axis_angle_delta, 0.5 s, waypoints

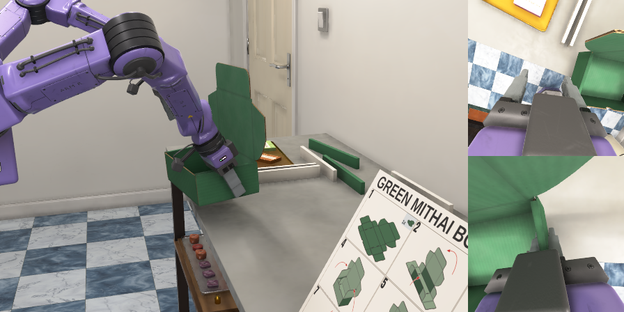R 608 -154 84, 47 -3 -88, -6 -100 0, 13. L 596 187 198, 34 -1 -94, -4 -100 0, 70. Base. Camera 33 -1324 539, 42 86 -27, 89 -45 -3

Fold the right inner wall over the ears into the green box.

right position: 0.0 0.1 0.0; rotation: 0.39 -0.88 -0.28 0.2; gripper: 0.4
left position: -0.1 0.0 0.0; rotation: -0.73 -0.50 0.46 0.2
base: 0.0 0.0 15.4
